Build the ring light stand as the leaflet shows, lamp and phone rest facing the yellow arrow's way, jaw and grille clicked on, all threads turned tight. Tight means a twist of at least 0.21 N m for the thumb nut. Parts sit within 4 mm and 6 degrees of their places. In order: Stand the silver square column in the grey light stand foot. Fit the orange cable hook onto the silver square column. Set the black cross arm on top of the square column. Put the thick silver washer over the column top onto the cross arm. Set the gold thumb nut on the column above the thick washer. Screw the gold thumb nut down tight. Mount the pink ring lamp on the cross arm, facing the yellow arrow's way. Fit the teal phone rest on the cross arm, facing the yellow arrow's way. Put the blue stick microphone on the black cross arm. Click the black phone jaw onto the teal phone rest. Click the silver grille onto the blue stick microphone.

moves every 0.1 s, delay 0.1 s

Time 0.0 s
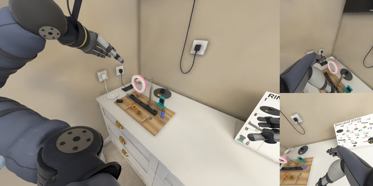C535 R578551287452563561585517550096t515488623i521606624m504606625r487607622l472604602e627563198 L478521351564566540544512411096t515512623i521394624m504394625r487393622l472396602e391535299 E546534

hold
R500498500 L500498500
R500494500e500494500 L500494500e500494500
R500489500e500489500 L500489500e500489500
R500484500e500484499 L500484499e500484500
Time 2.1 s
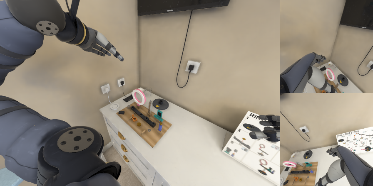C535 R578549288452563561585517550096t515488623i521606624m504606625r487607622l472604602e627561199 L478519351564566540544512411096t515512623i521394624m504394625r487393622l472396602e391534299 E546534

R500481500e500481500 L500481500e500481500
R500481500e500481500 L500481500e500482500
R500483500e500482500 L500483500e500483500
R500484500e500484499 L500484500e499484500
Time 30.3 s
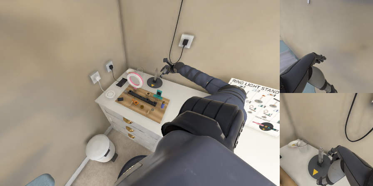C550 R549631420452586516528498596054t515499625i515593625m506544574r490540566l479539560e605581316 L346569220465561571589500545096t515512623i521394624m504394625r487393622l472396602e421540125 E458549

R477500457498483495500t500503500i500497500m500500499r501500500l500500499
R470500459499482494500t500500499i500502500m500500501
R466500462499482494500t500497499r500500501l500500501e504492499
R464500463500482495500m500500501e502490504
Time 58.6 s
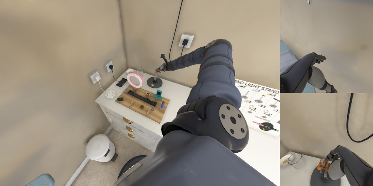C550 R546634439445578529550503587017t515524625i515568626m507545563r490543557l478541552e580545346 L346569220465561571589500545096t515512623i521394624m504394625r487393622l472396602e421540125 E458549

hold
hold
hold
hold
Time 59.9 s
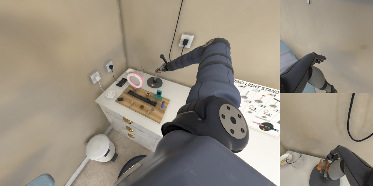C550 R546635438446579528551503586017t515524625i515568626m507545563r490543557l478541552e579544346 L346569220465561571589500545096t515512623i521394624m504394625r487393622l472396602e421540125 E458549

R500489500e501491498
R500488499e502491498
R500489499e502492498
R499489500e501492498
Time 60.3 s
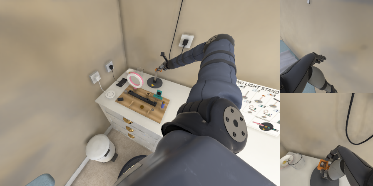C550 R546631438446579528551503586017t515524625i515568626m507545563r490543557l478541552e580541346 L346569220465561571589500545096t515512623i521394624m504394625r487393622l472396602e421540125 E458549

R500489500e500491498
R500490500e500492498
R500492500e500493498
R500495500e500496499
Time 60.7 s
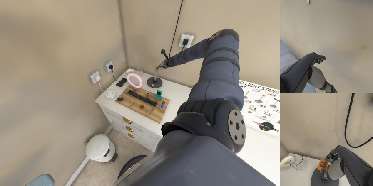C550 R546625438446579528551503586017t515524625i515568626m507545563r490543557l478541552e580537345 L346569220465561571589500545096t515512623i521394624m504394625r487393622l472396602e421540125 E458549

Re500499500
hold
hold
hold
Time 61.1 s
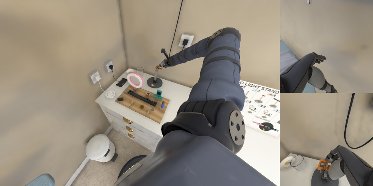C550 R546624438446579528551503586017t515524625i515568626m507545563r490543557l478541552e580536345 L346569220465561571589500545096t515512623i521394624m504394625r487393622l472396602e421540125 E458549

R500503500499500502500
R501508501498500504500
R502512502497501505500
R502513503497501505500
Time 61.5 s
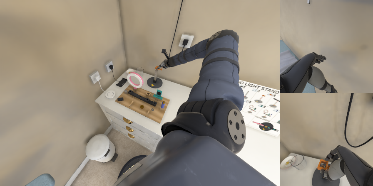C550 R546626439444578527550506586017t515524625i515568626m507545563r490543557l478541552e580538345 L346569220465561571589500545096t515512623i521394624m504394625r487393622l472396602e421540125 E458549

R501511502498500504500
R500508500498500503500
R500505500
R499503500
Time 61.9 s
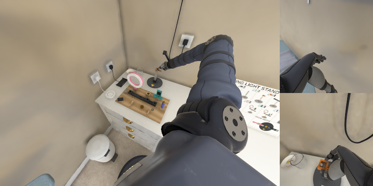C550 R546631439439575524550513585017t515524625i515568626m507545563r490543557l478541552e579542346 L346569220465561571589500545096t515512623i521394624m504394625r487393622l472396602e421540125 E458549

R497502499e505506498
R495501499e505505498
R495501498e501500499
R495499498
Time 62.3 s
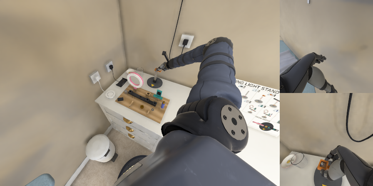C550 R545632439439575524551513585017t515524625i515568626m507545563r490543557l478541552e580544346 L346569220465561571589500545096t515512623i521394624m504394625r487393622l472396602e421540125 E458549

R495499498
R496500499501500499500
R496499499502501495500t502510498i501489498
R496499498502501492500t502511497i502487497r500500499
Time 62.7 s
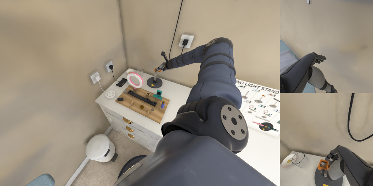C550 R544632438441576525551511585016t514525624i515568626m507545563r490543557l478541552e580544346 L346569220465561571589500545096t515512623i521394624m504394625r487393622l472396602e421540125 E458549

R496499498502500491500t502513497i502485496
R496499499503499491500t502514496i502483495m500500499l500501499
R497500500502496492500t502515496i502481495
R500501500501494495500t502517495i503480494
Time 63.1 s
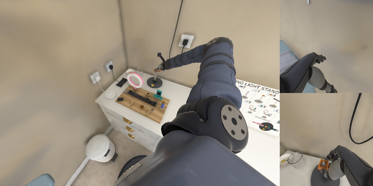C550 R543632438451583528552501586016t515526624i515568626m507545563r490543556l478542551e580544346 L346569220465561571589500545096t515512623i521394624m504394625r487393622l472396602e421540125 E458549

R501501500501496498500
R502502500501500499500
R502502501500502499500t501512497i502486496
R502502501500502500500t501508499i501491498
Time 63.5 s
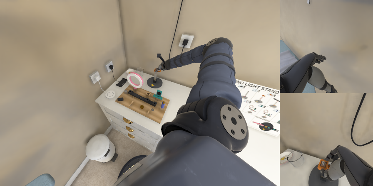C550 R544633438453584527548498587016t515525624i515568625m507545562r490543556l478542551e580544346 L346569220465561571589500545096t515512623i521394624m504394625r487393622l472396602e421540125 E458549

R501501500
R501501499500501500500m500500501
R500499500t501510498l501499501
hold
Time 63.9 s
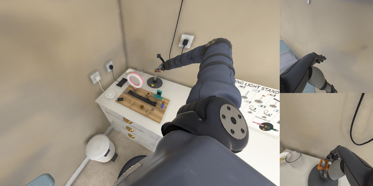C550 R544633438454584528550498587017t515524625i515568625m507545563r490543556l478542551e580545346 L346569220465561571589500545096t515512623i521394624m504394625r487393622l472396602e421540125 E458549

R500500500
R500504500e493497503
R500509500e487497506
R499511499e483495507
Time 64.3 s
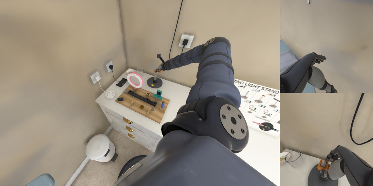C550 R544634439454584528550498587017t515524625i515568625m507545563r490543556l478541551e578544347 L346569220465561571589500545096t515512623i521394624m504394625r487393622l472396602e421540125 E458549

R500508498e485494506
hold
hold
R501500500
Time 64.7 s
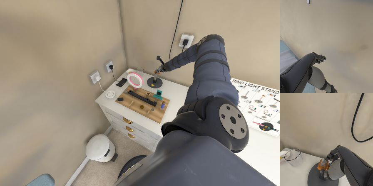C550 R544637438454584528550498587017t515525625i515568625m507545563r490543556l478541551e573542349 L346569220465561571589500545096t515512623i521394624m504394625r487393622l472396602e422540125 E458549

hold
hold
hold
hold
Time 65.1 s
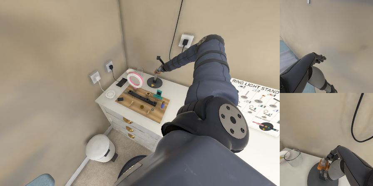C550 R544637438454584528550498587017t515525625i515568625m507545563r490543556l478541551e573543349 L346569220465561571589500545096t515512623i521394624m504394625r487393622l472396602e421540125 E458549

R500500499t500509498
hold
hold
hold
R500496500
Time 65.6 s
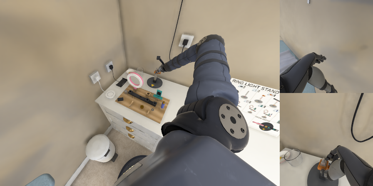C550 R544637438454584528550498587017t515525625i515568625m507545563r490543556l478541551e573543349 L346569220465561571589500545096t515512623i521394624m504394625r487393622l472396602e421540125 E458549

R500492499
R500489499
R500489499e503492497
R500488500e504493497
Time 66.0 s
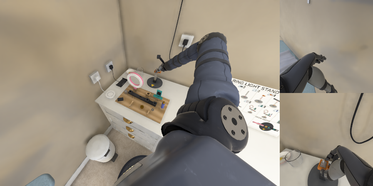C550 R544634438454584528550498586017t515525625i515568625m507545563r490543556l478541551e574540348 L346569220465561571589500545096t515512623i521394624m504394625r487393622l472396602e421540125 E458549

R500488499e503491497
R500488499e502490497
R500489500e502492497 L500500500
R500490500e501493498
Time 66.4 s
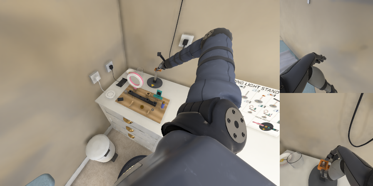C550 R544629438454584528550498586017t515524625i515568625m507545563r490543556l478541551e575536347 L346569220465561571589500545096t515512623i521394624m504394625r487393622l472396602e421540125 E458549

R500491500e502493497
R501495500e501497499
R501498500e500499500
R500499500
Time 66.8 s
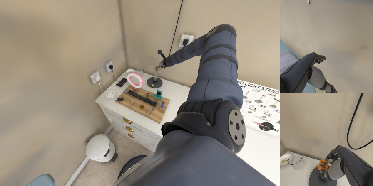C550 R544625438454584528550498587017t515524625i515568625m507545563r490543556l478541551e576534346 L346569220465561571589500545096t515512623i521394624m504394625r487393622l472396602e421540125 E458549

hold
hold
R500502501497501500500
R500505503494501500500
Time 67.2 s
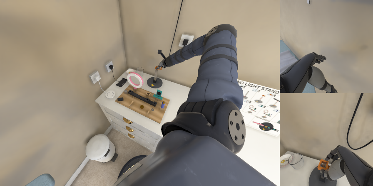C550 R544625438454584528550498587017t515524625i515568625m507545563r490543556l478541551e576534346 L346569220465561571589500545096t515512623i521394624m504394625r487393622l472396602e421540125 E458549

R499508505491500499500
R499510507490500499500
R498507507492501499500t500510498i502490498e448500512
R498504504495501499500i502491498e461502507
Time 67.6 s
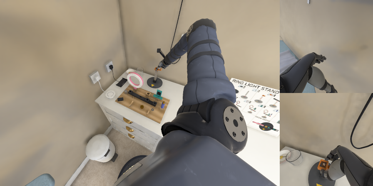C550 R545629440455588517551510585017t515524625i515568625m507545563r490543556l478541551e559531351 L346569220465561571589500545096t515512623i521394624m504394625r487393622l472396602e421540125 E458549

R499503501498500500500e480503503
R501504499e495503501
R502503497e504501500
R502502496e508498498
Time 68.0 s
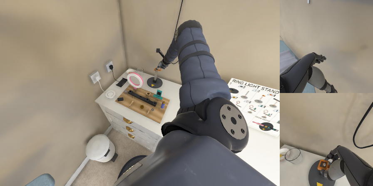C550 R544631440455588514551513585017t514525625i515568626m507545563r490543556l478541551e549532354 L346569220465561571589500545096t515512623i521394624m504394625r487393622l472396602e421540125 E458549

R502501495e509497498
R501500494e509496498
R501500495e510497498
R502502495501500500500e516499497
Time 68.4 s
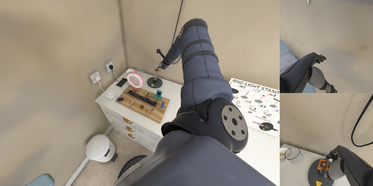C550 R545631438455588515551512585016t514525624i516569626m507545563r490543556l478541551e553531353 L346569220465561571589500545096t515512623i521394624m504394625r487393622l472396602e421540125 E458549

R501503495504500501500t501510498i501488498e537506493
R500503495507501502500t501512497i501486497e558517487
R500502496509500503500t502512497i502483496l500501500e561527483
R500500497509499503500t501513497i502480495m500500499
